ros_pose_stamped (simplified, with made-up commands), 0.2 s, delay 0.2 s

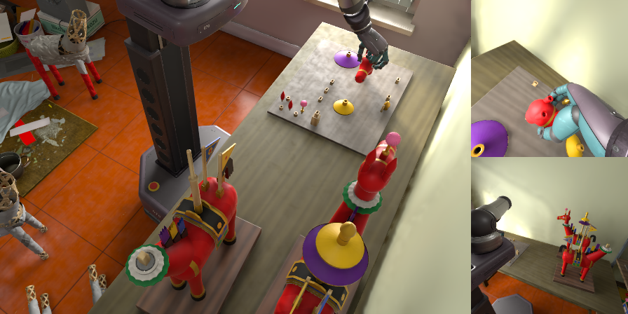R 437 486 777, 0 4 -100, 99 13 0, 47, tips 15 12 125, 24 74 125, 6 74 125, -10 42 58, -22 41 52. Base. Camera 734 -622 1672, -37 45 -81, 77 63 0
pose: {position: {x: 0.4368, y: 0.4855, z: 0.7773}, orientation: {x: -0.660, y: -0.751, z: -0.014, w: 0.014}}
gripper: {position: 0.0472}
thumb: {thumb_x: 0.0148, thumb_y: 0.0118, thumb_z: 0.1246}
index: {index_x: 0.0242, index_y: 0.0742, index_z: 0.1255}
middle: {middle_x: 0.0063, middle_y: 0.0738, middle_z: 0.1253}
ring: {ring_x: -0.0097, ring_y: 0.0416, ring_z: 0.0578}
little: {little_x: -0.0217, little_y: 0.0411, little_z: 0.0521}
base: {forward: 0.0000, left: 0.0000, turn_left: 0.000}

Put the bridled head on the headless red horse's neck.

pose: {position: {x: 0.4573, y: 0.4191, z: 0.8554}, orientation: {x: -0.660, y: -0.751, z: -0.013, w: 0.014}}
gripper: {position: 0.0322}
thumb: {thumb_x: 0.0167, thumb_y: 0.0198, thumb_z: 0.1236}
index: {index_x: 0.0229, index_y: 0.0712, index_z: 0.1246}
middle: {middle_x: 0.0063, middle_y: 0.0708, middle_z: 0.1243}
ring: {ring_x: -0.0107, ring_y: 0.0426, ring_z: 0.0568}
little: {little_x: -0.0211, little_y: 0.0404, little_z: 0.0526}
base: {forward: 0.0000, left: -0.0001, turn_left: 0.000}
